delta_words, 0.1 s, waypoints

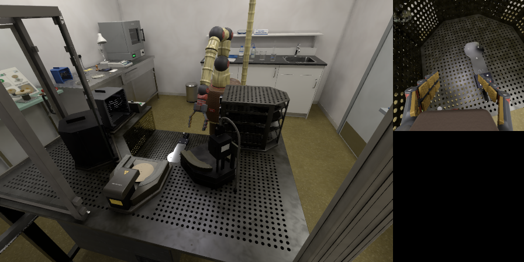R -24 705 1106, -22 86 -46, -90 0 43, 104. Base. Camera 882, -2 55 83, 100 4 0

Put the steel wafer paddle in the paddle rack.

R left 10 down 1 away 7 tipaway 0 B500499500
